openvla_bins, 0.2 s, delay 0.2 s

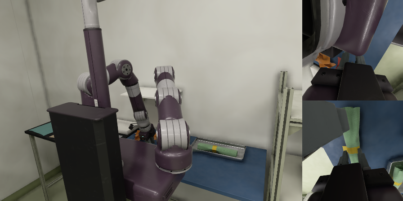R 83 291 1159, 5 97 25, 52 -24 82, 32. L -1 256 1183, 24 81 54, -45 59 -68, 23. Base. Camera 1480, -6 -96 -27

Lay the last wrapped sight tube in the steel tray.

127 128 127 132 128 126 86 128 125 133 122 128 132 71 128 128 128
